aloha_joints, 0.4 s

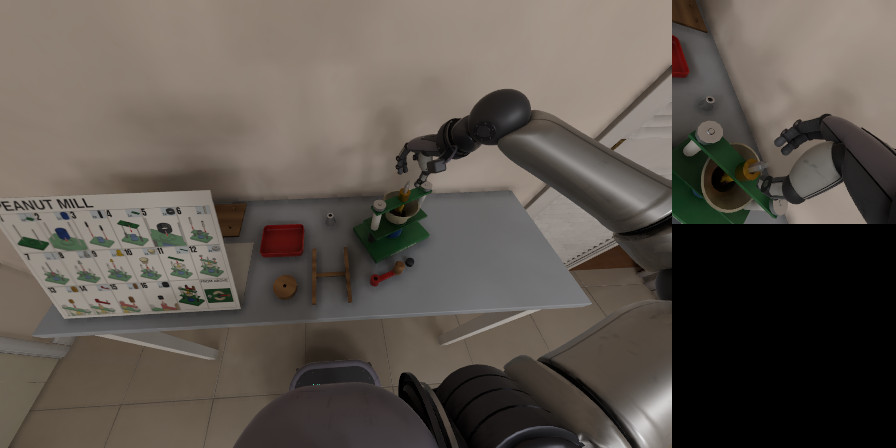R joints 127 70 71 111 -84 -65 18, 491 -196 234, 0 0 -100, 91 41 0, 36, tips 13 15 104, 20 64 105, 6 63 105, -9 34 55. Torso joints 761. Base. Head -4 54. Camera 123 -7 574, 59 -4 -81, -7 -100 0
[2.213, 1.222, 1.245, 1.943, -1.464, -1.135, 0.322, 0.45, 0.013, 0.015, 0.104, 0.020, 0.064, 0.105, 0.006, 0.063, 0.105, -0.009, 0.034, 0.055, 0.761, 0.000, 0.000, 0.000, -0.066, 0.942]

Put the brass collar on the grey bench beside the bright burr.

[2.159, 1.255, 1.179, 2.008, -1.565, -1.043, 0.368, 0.45, 0.013, 0.014, 0.104, 0.020, 0.065, 0.105, 0.006, 0.064, 0.105, -0.009, 0.034, 0.055, 0.761, 0.000, 0.000, 0.000, -0.066, 0.942]
